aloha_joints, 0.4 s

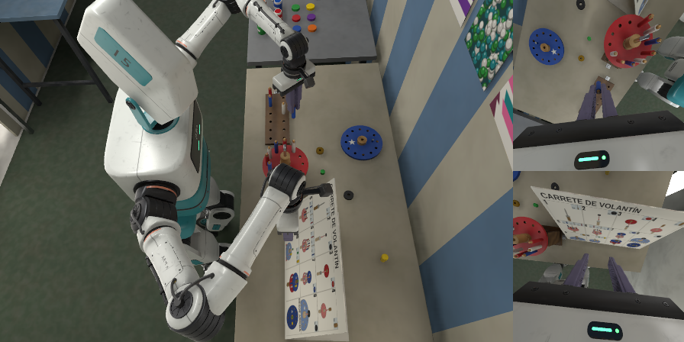R joints 134 55 -112 114 -62 94 60, 379 -249 314, 0 0 -100, -8 -100 0, 48. L joints 118 43 -105 105 111 -89 3, 433 189 268, 0 1 -100, -83 -55 0, 13. Torso joints 371. Base. Camera 358 -588 1226, -5 49 -87, 100 -4 -8
[2.066, 0.742, -1.841, 1.836, 1.934, -1.558, 0.056, 0.10, 2.331, 0.960, -1.951, 1.995, -1.089, 1.643, 1.048, 0.38, 0.371, 0.000, 0.000, 0.000]

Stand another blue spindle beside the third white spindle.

[2.035, 0.472, -1.767, 1.677, 1.983, -1.553, 0.061, 0.06, 2.332, 0.959, -1.950, 1.994, -1.088, 1.643, 1.048, 0.38, 0.371, 0.000, 0.000, 0.000]
